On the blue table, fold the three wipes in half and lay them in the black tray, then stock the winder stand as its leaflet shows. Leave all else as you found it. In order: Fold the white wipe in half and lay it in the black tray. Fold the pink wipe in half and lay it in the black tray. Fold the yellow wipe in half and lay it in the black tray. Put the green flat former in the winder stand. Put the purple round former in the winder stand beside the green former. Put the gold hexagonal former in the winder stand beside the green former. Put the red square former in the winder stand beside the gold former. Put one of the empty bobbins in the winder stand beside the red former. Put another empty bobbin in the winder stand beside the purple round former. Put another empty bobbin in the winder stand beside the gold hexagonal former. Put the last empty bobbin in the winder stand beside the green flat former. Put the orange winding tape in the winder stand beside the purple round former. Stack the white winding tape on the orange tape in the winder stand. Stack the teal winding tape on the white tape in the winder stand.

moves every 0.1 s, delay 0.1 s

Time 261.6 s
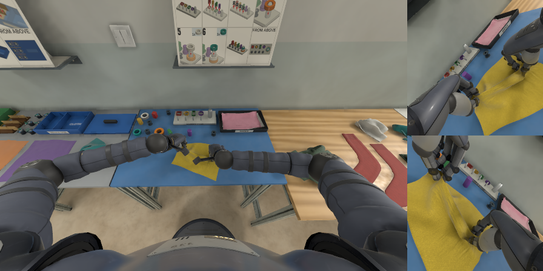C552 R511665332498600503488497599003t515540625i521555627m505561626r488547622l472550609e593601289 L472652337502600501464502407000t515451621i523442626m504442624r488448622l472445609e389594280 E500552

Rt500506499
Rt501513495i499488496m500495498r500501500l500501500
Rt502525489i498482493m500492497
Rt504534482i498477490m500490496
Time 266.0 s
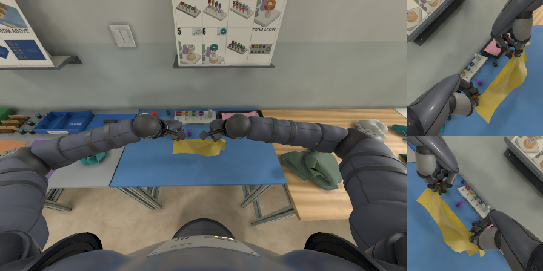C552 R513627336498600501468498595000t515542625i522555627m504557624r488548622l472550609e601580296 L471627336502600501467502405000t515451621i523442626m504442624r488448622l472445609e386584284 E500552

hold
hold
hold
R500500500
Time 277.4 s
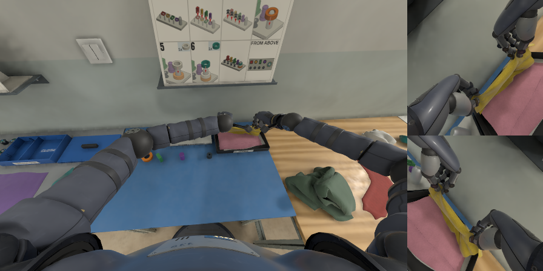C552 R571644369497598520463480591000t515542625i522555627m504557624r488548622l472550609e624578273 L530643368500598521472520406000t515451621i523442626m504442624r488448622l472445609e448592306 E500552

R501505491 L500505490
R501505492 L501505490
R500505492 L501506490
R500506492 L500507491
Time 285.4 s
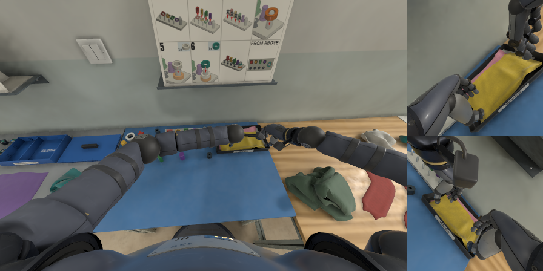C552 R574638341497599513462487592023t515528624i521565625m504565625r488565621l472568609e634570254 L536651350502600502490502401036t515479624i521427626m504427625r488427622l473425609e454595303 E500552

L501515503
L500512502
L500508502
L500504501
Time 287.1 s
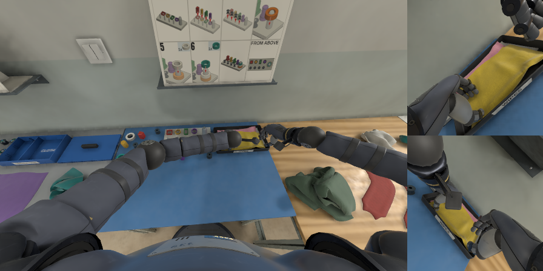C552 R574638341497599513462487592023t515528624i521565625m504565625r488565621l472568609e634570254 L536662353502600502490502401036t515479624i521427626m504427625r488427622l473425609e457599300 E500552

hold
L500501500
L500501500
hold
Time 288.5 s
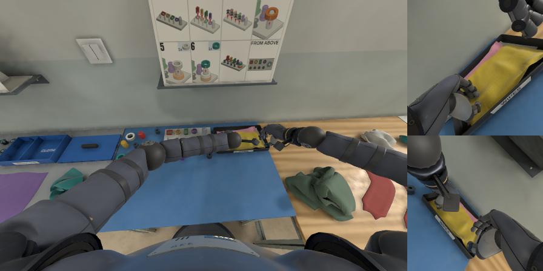C552 R574638341497599513462487592023t515528624i521565625m504565625r488565621l472568609e634570254 L536663352502600502490502401008t516458620i521439623m504433624r488434622l473432609e457600300 E500552

L500501499r500503500l500503500
L500500499t500498500m500503500r500504500l500504500
L500501499t500502502i499503500r500504500l500504500
Lt498519507i500493502m500498502r500498500l500498500
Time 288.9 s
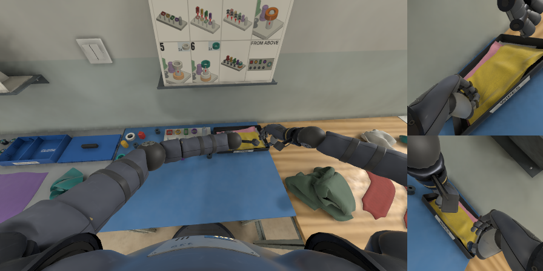C552 R574638341497599513462487592023t515528624i521565625m504565625r488565621l472568609e634570254 L536663352502600502490502401000t517451618i521442623m504438623r488438622l473437609e457600300 E500552

Li500492502
L500500500i500491502m500497502r500496500
Lt500507501i500493502m500497502
Lt500505501i500495502
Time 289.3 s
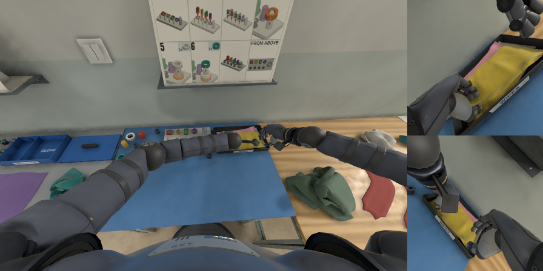C552 R574638341497599513462487592023t515528624i521565625m504565625r488565621l472568609e634570254 L537663352502600502489502401016t515468624i521437625m504437625r488436622l473434609e457600300 E500552

Lm500498502
Lr500501500
Li500497500
hold
hold
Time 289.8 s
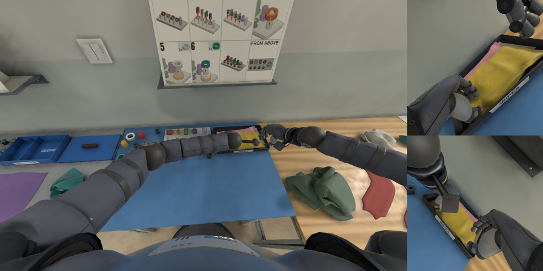C552 R574638341497599513462487592023t515528624i521565625m504565625r488565621l472568609e634570254 L537663352502600502489502401021t515472625i521435626m504436626r488436622l473434609e457600300 E500552

Lt500499500i501500500m500501500r500503500l500503500
L499502501t501493498i500504499m500503499r500506500l500507500
L499501502t501487496i500508498m500504498r500506500l500506500
L499501503t502478493i499512497m500506498
L500501504t503473489i499515495m500507497
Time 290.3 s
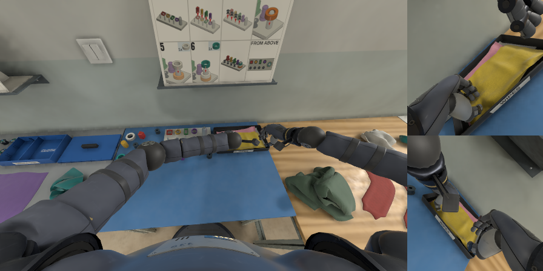C552 R574638341497599513462487592023t515528624i521565625m504565625r488565621l472568609e634570254 L536663352502600502490502401013t515466623i521438625m504439625r488441622l472439609e457600300 E500552

L500501503m500506498l500501500
L499501502i500511496m500505498r500502500l500502500
Lm501504499
L499501501t502488494i500512495m501504499r500503500l500503500
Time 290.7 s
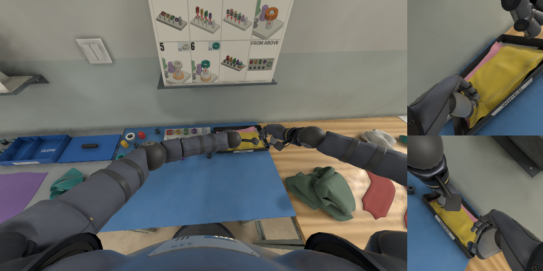C552 R574638341497599513462487592023t515528624i521565625m504565625r488565621l472568609e634570254 L536663353502600502489502401000t516450618i521444624m504445623r488443622l472441609e458600300 E500552

Li499512495
Lm500504499l500502500
Lt502488494i498513495r500501500
Ll500501500
Lm500504498r500501500
L500499500t503487494i499514495r500501500l500501500
L500496500
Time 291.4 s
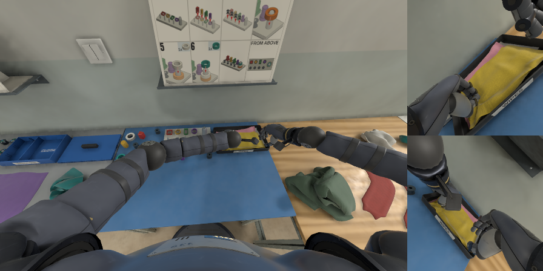C552 R574638341497599513462487592023t515528624i521565625m504565625r488565621l472568609e634570254 L536663353502600502489502401000t515449618i520443624m504447623r488447622l472445609e458600300 E500552

L499493500i500515494m500505498r500501500
L499490500t503487493r500501500l500501500
L500489500t503487493
L501489500i498516494r500501500l500501500
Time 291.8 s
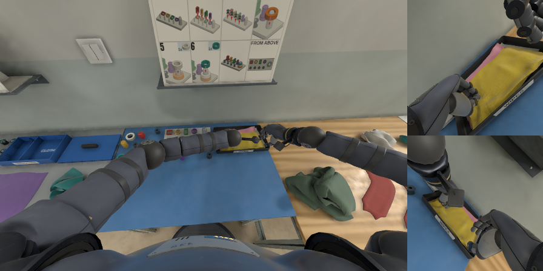C552 R574638341497599513462487592023t515528624i521565625m504565625r488565621l472568609e634570254 L536660353502600502490502401000t515448618i521443625m504449622r488448622l472446609e457599300 E500552

L500490500i498515494
L500493500t500510506i500504501m500500503r500505500l501505500
Lr500501500l501501500
Lt500508505i500506500m500501502
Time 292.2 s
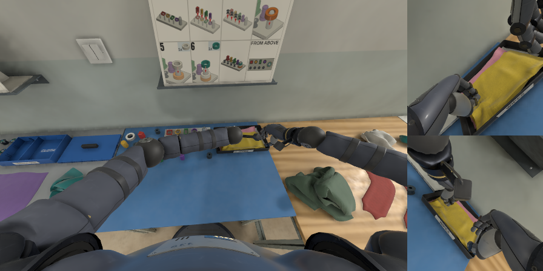C552 R574638341497599513462487592023t515528624i521565625m504565625r488565621l472568609e634570254 L536656353502600502490502401000t515449619i521443626m504449623r488449622l472447609e456598301 E500552

Lt500501500i499507497l500498500
L499496498t500500499i499503498m500498499r500496500l499496500
L497491495t500509500i500493499m500490500r500493500l499489501
L495486492t500519501i500485500m500486501r500482501l499486500
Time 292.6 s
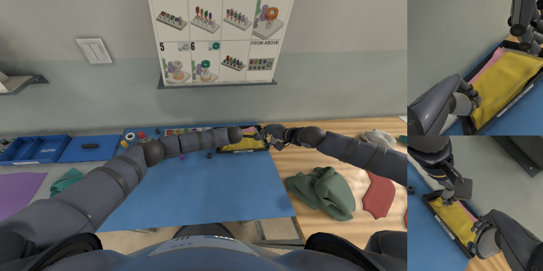C552 R574638341497599513462487592023t515528624i521565625m504565625r488565621l472568609e634570254 L536655353502600502489502401000t515456623i521446626m504449625r488449622l472447609e456598301 E500552

L494483490t500520501m500484500r500486500l499487500
L494482487501500500500t500513501i500489500m500489500r500491499l501490499
L494483484502500500500r500494499l501493500
L494485483502500500500
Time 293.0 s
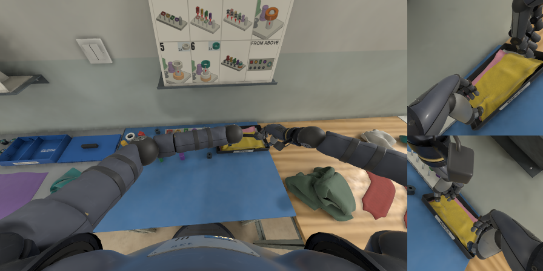C552 R574638341497599513462487592023t515528624i521565625m504565625r488565621l472568609e634570254 L534648348502600503490503401028t515475624i521432626m504432625r488433622l471431609e451597302 E500552

L494487485502500500500m500499500l500498500
L496490488502500500500
L497494491e496496502
L498497495500500501500e498496502
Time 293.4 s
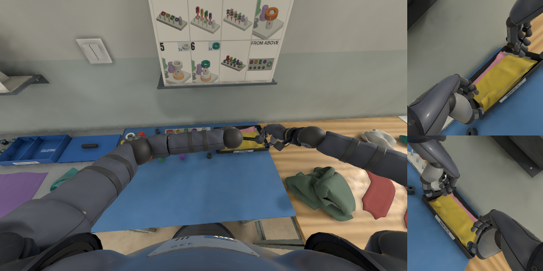C552 R574638341497599513462487592023t515528624i521565625m504565625r488565621l472568609e634570254 L532642342502600506490507401032t515477625i521430625m504430625r488429621l472427609e447597303 E500552

hold
hold
hold
Li500499500
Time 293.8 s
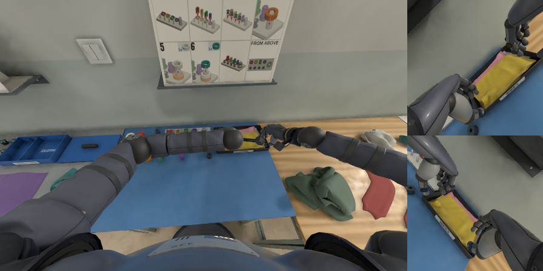C552 R574638341497599513462487592023t515528624i521565625m504565625r488565621l472568609e634570254 L531642341502600507489507401032t515477625i521430625m504430625r488429621l472427609e446596303 E500552

Lt500505501i500493502m500496501r500502499
Lt500517501i501481502m501486502r501516491l502509498
Lt500527500i502474500m502474501r502528473l506527485
Lt500527498i502475498m502473500r502528455l507533466
Lt500521497m502477498r502513459l504523457
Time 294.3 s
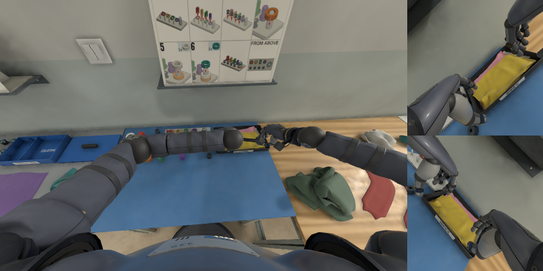C552 R574638341497599513462487592023t515528624i521565625m504565625r488565621l472568609e634570254 L531642341502600506489507401072t515497626i523408627m505411627r488452603l476446601e446596303 E500552

Li501491498r501504476l501508467
Ll500501486
Lr500500494l501500495
Ri500501500 Ll500499497
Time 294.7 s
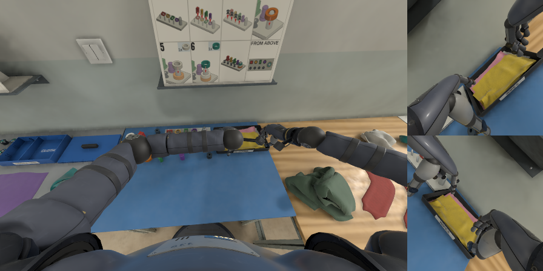C552 R574638341497599513462487592023t515528624i521565625m504565625r488565621l472568609e634570254 L531642341502600506489507401096t515512623i524395625m506394625r490461570l479462563e446596303 E500552

Rt500494502i500508502m500504501r500498499 Lr500499497l500499497
Rt499481503i501521503m500516503r501485490l502492497
Rt500471501i502533500m501526503r501477473l505478485
Rt501470498i502531497m502529501r502477454l507472467
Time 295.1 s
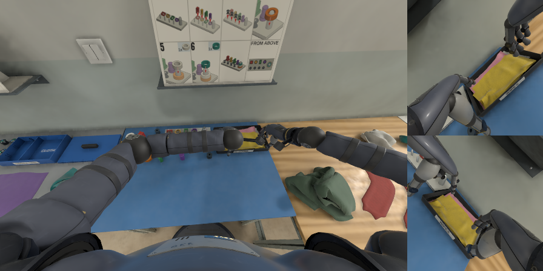C552 R574638341497599513462487592046t514516627i522580628m504575627r489556616l473563608e634570254 L531642341502600506489507401096t515512623i524395624m506394625r490460566l479461560e446596303 E500552

Rt501477496i502520496m502525498r501490457l505480459
Rm501517497r500499474l501494469
Rr500502492l500499485
Rr500500498
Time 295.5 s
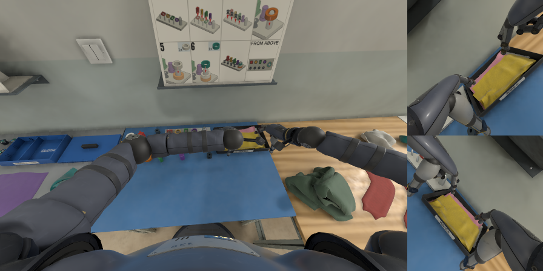C552 R574638341497599513462487592096t515489623i524605624m506604626r490540568l479539565e634570254 L531642341502600506489507401096t515512623i524395624m506394625r490460566l479461560e446596303 E500552

Rr501500498l501500498
Rl501500498
Rr500500499
R497500499t500513501i500493501m500492500l500501498 L495499499500501500500t500493501i500507501m500508500
R492499498t500517501i500488501m500488500 L486498497500503500500t500488501i500512501m500512500
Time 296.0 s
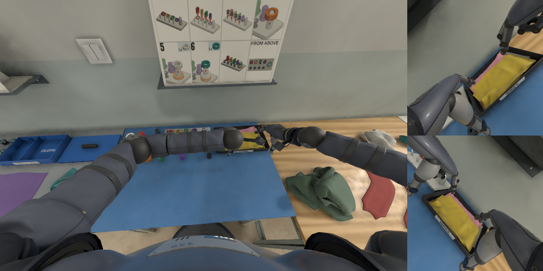C552 R574638341497599513462487592096t515488623i524605624m506606625r490540566l479538561e634570254 L531642341502600506489507401096t515512623i524395625m506394625r490460566l479461560e446596303 E500552

R486499497499500500500t500516501i500487501m500488500 L476498495500506500500t500488501i500513500m500512500
R480499496498500499500t500513500i500489500m500488500 L466498494499508501500t500487500i500511500m500512500
R477498496t500507500i500489500m500488500 L460497493499509501500t500487500i500511500m500512500e456493498
R477498495499500499500t500507500i500490500m500488500 L459496493499509501500t500487500i500512500m500512500
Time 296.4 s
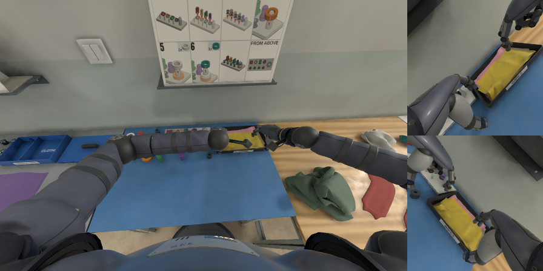C552 R567638340498599511462489592067t515508624i524589626m506591625r490540566l479539560e633572257 L519641339501600506480506402072t515497624i524411625m506409625r490460566l479461560e434596303 E500552

R477499495498500499500t500505500i500501500m500499500 L460496493499509501500t500489500i500511500m500512500
R477499495t500515499i499498500m500497499r500500498l500500498 L460496493499509501500i500502500m500503500r500500499
R477499495499501500500t500499500i500500499m500499500r500500499l500500499 L459497494499509501500t500501500i500502500m500502500r499500500e454487486
R476499496498501500500t500507499i500492499m500492499r500500499l500500499 L459498494499509501500t500498500i500503500m500502500e455485484
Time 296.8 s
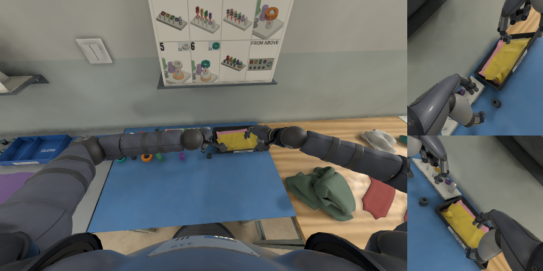C552 R557637337499600509463491592051t515519624i523585626m506584625r490540565l479539559e630576262 L500639335501600505466505406049t515484624i524421626m506420625r490460566l479461560e413592299 E500552

R474500496t500495501i500499500m500498501r500500501l500500501 L459500494499509501500t501488498i499509499m500508498r500500498l500499498e457485481
R472500496498500499500t500502500i500498500m500499500 L460501495499510500500t500498500i500501500m500501500r501500500l501500500e459485477
R471501496498501499500t500496500i500499500m500500501 L460502496499511500500t500501500m500500501e461483475
R469501496498501500500 L459504497498511500500m500498501r500500501l500500501
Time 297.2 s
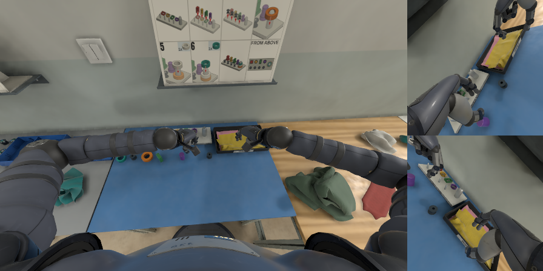C552 R545637336500600506463494593048t515517624i523581625m506580625r490540566l478539560e625580269 L482639333500600504452504412040t515479624i523426625m506424625r490460565l479461559e394585290 E500552

R468502496498501500500 L459504498498512500500
R467502497499501500500e478512522 L459505499499512500500
R467502497498501500500 L458506499499512501500
R467502497498502500500 L459506498499512501500
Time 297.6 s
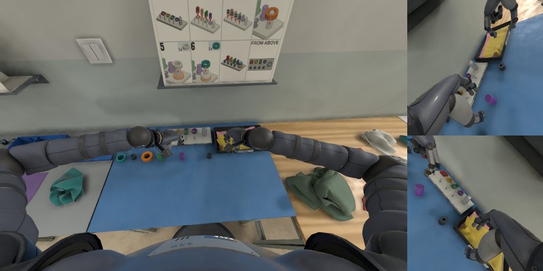C552 R530638334500600503465497594050t515515624i524579625m506579626r490540566l478539560e616587278 L464641332500600502437502422045t515483624i524423625m506423625r490460566l478461559e379577278 E500552

R468502496498502500500 L461506498499511500500
R470502496 L464505499499510500500
R475501497499501500500 L470504499499508500500
R483501498 L479503499499506500500
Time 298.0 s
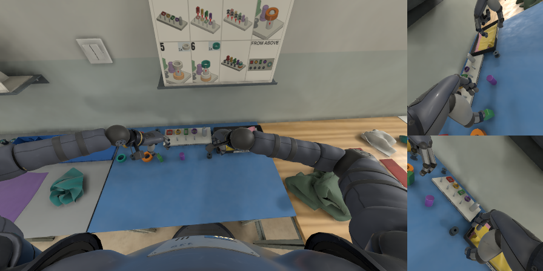C552 R517639332500600501467499594050t515515624i524579625m506579626r490540566l478539560e605592287 L447644331500600501425501434045t515483624i524423625m506423625r490460566l478461559e371570268 E500552

R490501499 L487502500500504500500
hold
hold
hold
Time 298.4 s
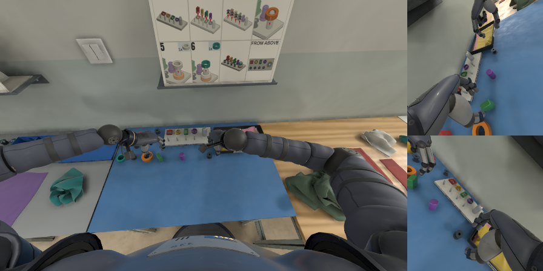C552 R513639332500600500468500595050t515515624i524579625m506579626r490540566l478539560e600594289 L443644331501600501422501437045t515483624i524423625m506423625r490460566l478461559e369569265 E500552

hold
L500503499501500502500t500494500i500505500m500505500
L500506499503500504500
L501510499505499505500t500499500i500501500m500501500
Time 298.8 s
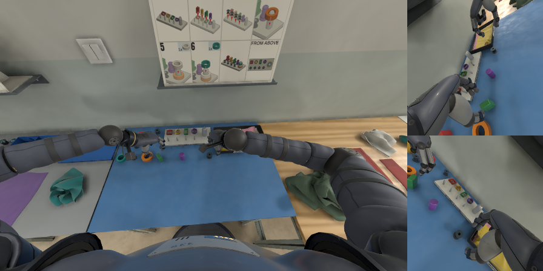C552 R513639332500600500468500595050t515515624i524579625m506579626r490540566l478539560e600594289 L442645331498600502422500437040t515481624i524425626m506426625r490460566l478461559e369569265 E500552

L501512499507498506500t500495499i500503499m500502499r500500499
L501513499507499506500t500499500i500501500m500501500r500500501
L502513499507499506500t500496500i500503500m500503500r500500499
L501514500505499504500t501492498i500505499m500505499r500500498l501500498e503507503
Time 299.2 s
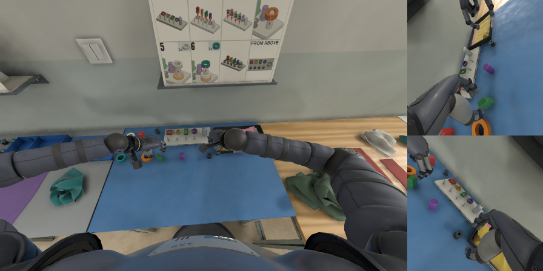C552 R513639332500600500468500595050t515515624i524579625m506579626r490540566l478539560e600594289 L442651331490599511423499436034t515477624i524428625m506428625r490460566l478461559e370572265 E500552

L500516500503499502500t500501500i500501500m500500501r499500500l501500500
L500516501i500499500m500499500r500500501
L500515500
L500511499m500499500
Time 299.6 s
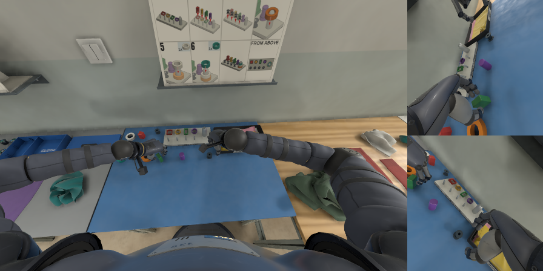C552 R513639332500600500468500595050t515515624i524579625m506579626r490540566l478539560e600594289 L443658332486598515424500435032t515476624i524430625m506429625r490460566l479461559e371575266 E500552

L500507499
L500503500
L500501500
hold
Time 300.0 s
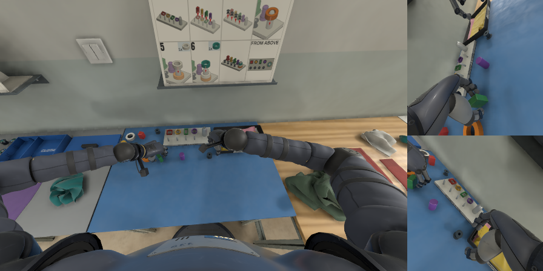C552 R513639332500600500468500595050t515515624i524579625m506579626r490540566l478539560e600594289 L442660331486598515424500435034t515477624i524429625m506429625r490460566l479461559e372577267 E500552

hold
Lt500497500i500503500m500504500
Lt500496500i500504500m500505500
Li500504500m500505500
Lt500497500i500504500m500505500
Lt500497500i500504500m500505500
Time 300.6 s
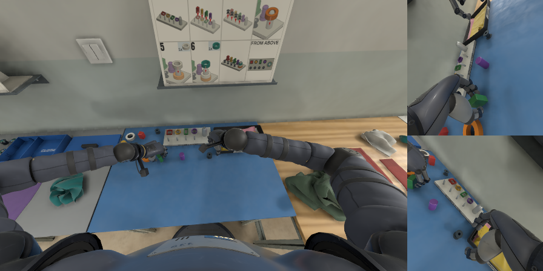C552 R513639332500600500468500595050t515515624i524579625m506579626r490540566l478539560e600594289 L442660331486598515424500435026t515474624i524433625m506434625r490460566l479461559e372577267 E500552

Li500504500m500505500
Lt500497500i500504500m500505500
Lt500497500i500504500m500505500
Lt500497500i500504500m500505500
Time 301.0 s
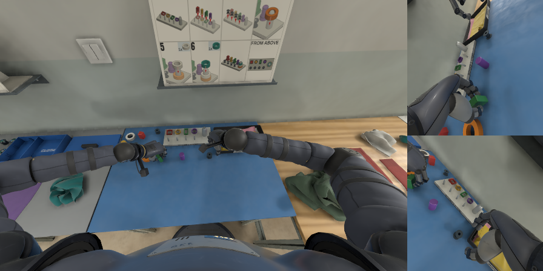C552 R513639332500600500468500595050t515515624i524579625m506579626r490540566l478539560e600594289 L442660331486598515424500435017t515471624i524438625m506440625r490460566l479461559e372577267 E500552

Lt500497500i500504500m500503500
Lt500501500i500505500m500500499
Lt499500500i500501500m500502499
Lt500493498i499502499m500505498r500500499
